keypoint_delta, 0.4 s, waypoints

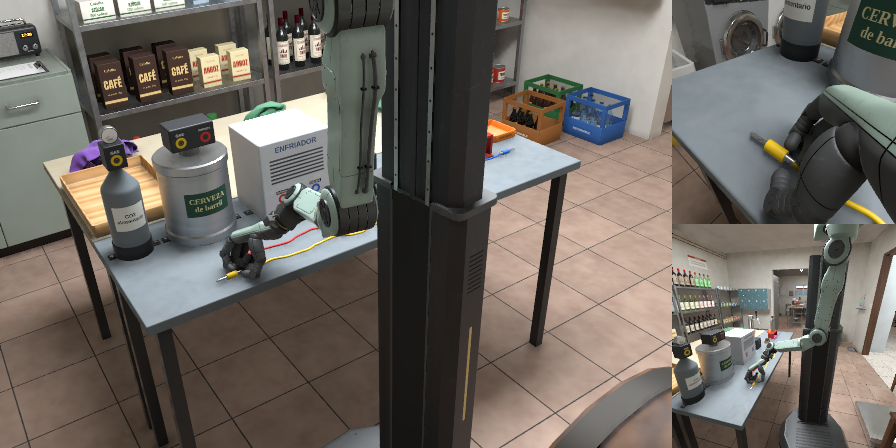R -289 945 1384, -27 88 -39, -82 0 57, 13, tips 22 33 129, 23 79 130, 8 52 90, -13 48 80. Base. Camera 947, -2 50 87, 100 4 0

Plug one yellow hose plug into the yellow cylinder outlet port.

R504506494496500502504500498t500499500i499500500m500500500r499500500 B500500500
